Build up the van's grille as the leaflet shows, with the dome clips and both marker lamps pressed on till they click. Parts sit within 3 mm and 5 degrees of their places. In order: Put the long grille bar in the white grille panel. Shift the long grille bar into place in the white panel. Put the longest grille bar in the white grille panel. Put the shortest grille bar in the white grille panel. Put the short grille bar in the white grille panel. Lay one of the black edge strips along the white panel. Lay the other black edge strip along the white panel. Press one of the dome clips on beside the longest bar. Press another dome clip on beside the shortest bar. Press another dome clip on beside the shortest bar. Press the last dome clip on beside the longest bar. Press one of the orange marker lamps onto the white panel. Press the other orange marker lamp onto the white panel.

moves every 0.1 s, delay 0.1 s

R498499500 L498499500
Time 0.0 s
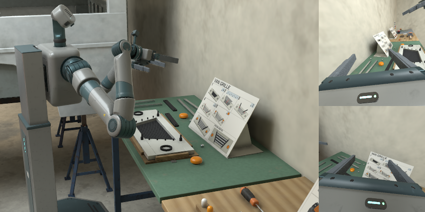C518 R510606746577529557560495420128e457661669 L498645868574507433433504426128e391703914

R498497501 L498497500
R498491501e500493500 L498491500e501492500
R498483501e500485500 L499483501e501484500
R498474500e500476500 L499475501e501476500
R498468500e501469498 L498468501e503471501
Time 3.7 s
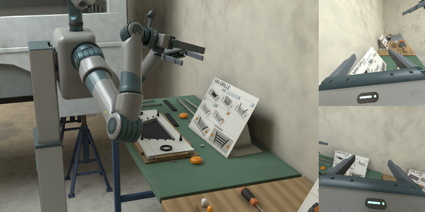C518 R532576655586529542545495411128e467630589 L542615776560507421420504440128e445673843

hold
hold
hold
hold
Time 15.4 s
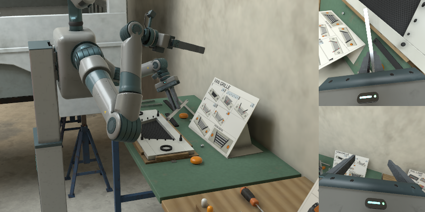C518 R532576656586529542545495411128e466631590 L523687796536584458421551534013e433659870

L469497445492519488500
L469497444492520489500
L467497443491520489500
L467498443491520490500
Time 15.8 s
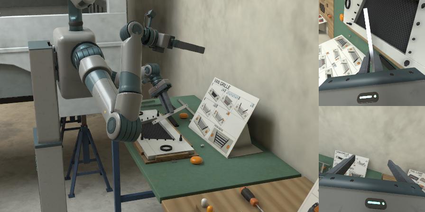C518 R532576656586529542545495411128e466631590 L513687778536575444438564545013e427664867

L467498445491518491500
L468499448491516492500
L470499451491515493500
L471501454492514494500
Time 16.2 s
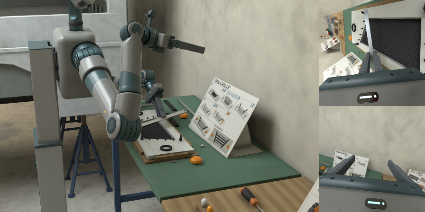C518 R532576656586529542545495411128e466631590 L503687759530565430456575550013e425670863

L475505459493512495500e494518481
L478511466494510496500
L485515478495507497500
L491516490
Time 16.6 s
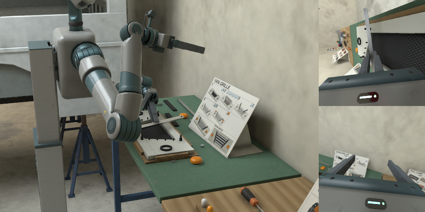C518 R532576656586529542545495411128e466631590 L494688745523557421468581549013e422676857

L496511498
hold
hold
hold
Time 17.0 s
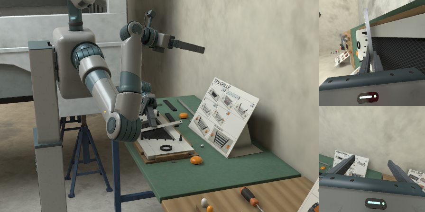C518 R532576656586529542545495411128e466631590 L492693742521554419471583548013e420678855

L499499500
hold
L499500500500501500500
L499502501
L499504501
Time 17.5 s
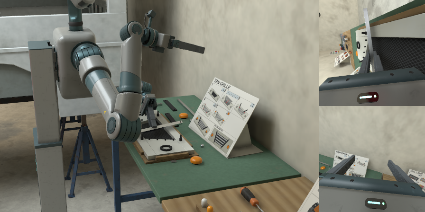C518 R532576656586529542545495411128e466631590 L492693742520554419471583548013e420678855

L499505501
L499506501
L499505501500500499500
L499504501
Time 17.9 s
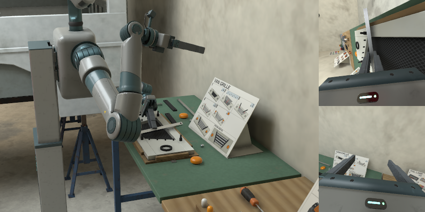C518 R532576656586529542545495411128e466631590 L492695742520554418471583548013e420678855

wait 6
L499500501
hold
hold
L499500501500500500510
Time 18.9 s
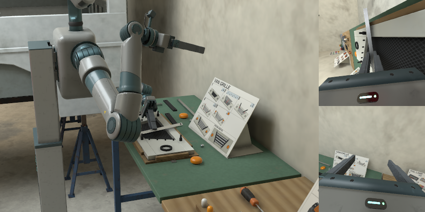C518 R532576656586529542545495411128e466631590 L492696742520554418472583548013e419678855

L499500501500500500506
hold
L499499500
L499499500500500500507
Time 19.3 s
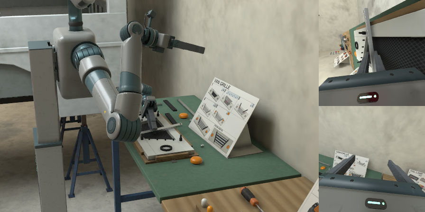C518 R532576656586529542545495411128e466631590 L492696743520554418471583548019e419678855

hold
hold
hold
L499499501500500499507
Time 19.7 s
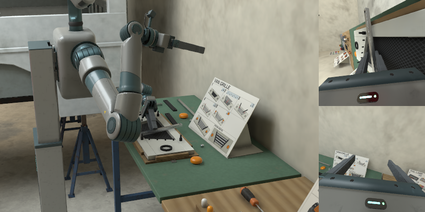C518 R532576656586529542545495411128e466631590 L492696742520554418471583548026e419678855

hold
hold
L499499500500500500500
hold
hold
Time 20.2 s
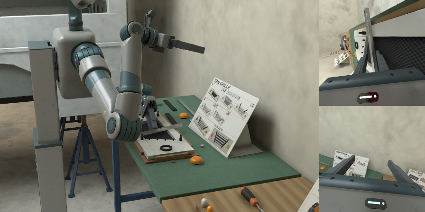C518 R532576656586529542545495411128e466631590 L492696742520554418472583548033e419678855

L497498503
L494496507
L493494509502500501500
L494493508504500503500
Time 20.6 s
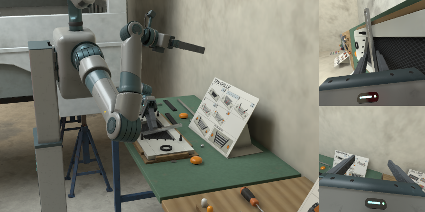C518 R532576656586529542545495411128e466631590 L492696743520554418472583548033e419678856

L496493505508500505500
L498494503512501508500
L498495502515501510500
L499495502518501511500
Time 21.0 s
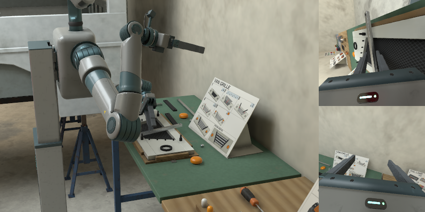C518 R532576656586529542545495411128e466631590 L491694745517561423468577554033e423676857

L498495502519500512500
L499495501519500512500
L499495501519500512500
L499495500519501512500
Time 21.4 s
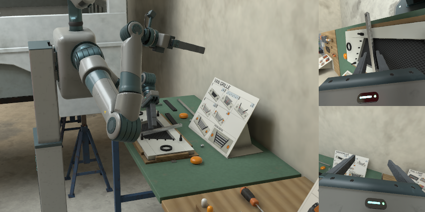C518 R532576656586529542545495411128e466631590 L491693745507577437459560569033e439671852

L499495500519501512503
L499496499519501512500
L500496499520500512500
L500496498520500512500e548469470
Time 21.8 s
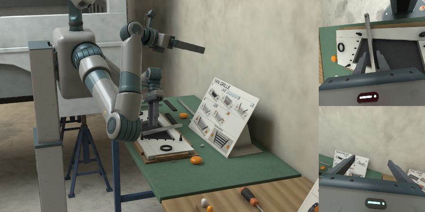C518 R532576656586529542545495411128e466631590 L491692745497588453453540579036e456664844

L501496498519500512500e547463474
L501497498517500511500e544459478
L501498499514500509500e536463481
L500498499511500507500e527470485
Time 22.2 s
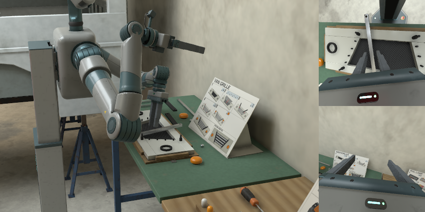C518 R532576656586529542545495411128e466631590 L491691744483595476449512585036e471653835

L500498500507500504500
hold
hold
hold
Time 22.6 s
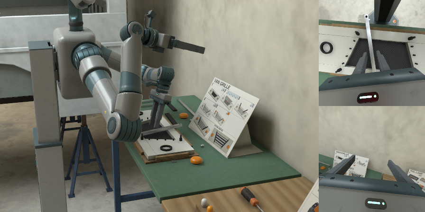C518 R532576656586529542545495411128e466631589 L492690743477596486449501586036e478645831

L499503500e502495501
L499507499e503493502
L499512499e504491503
L499515500e502495503
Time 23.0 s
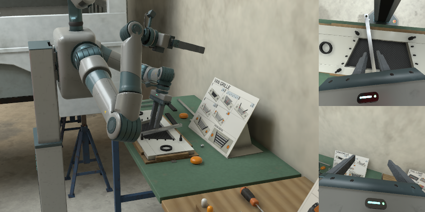C518 R532576656586529542545495411128e466631590 L492691743477596486449500586036e479644831

L499514501
L499512501
hold
hold
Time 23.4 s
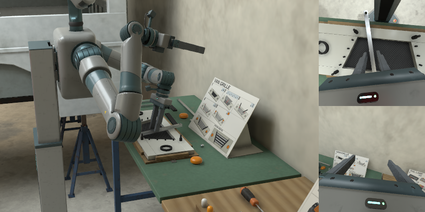C518 R532576656586529542545495411128e466631590 L492696743477596486449500586036e479643832

hold
L498500500500500500471
hold
hold
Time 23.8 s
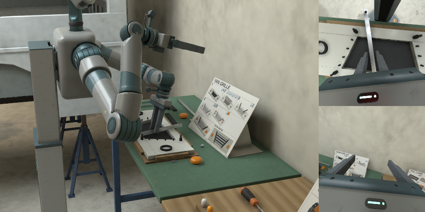C518 R532576656586529542545495411128e466631590 L492697743477596486449500586015e478643832

hold
L499500501
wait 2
L499492501
L499485501
L499478500500495500500
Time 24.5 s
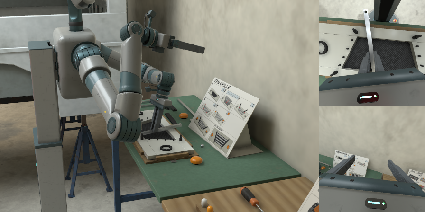C518 R532576656586529542545495411128e466631590 L492696743476596486449500586015e479643832

L499477500500488500500
L499477500500482500500
L500478501499479500500
L500480502499477500500
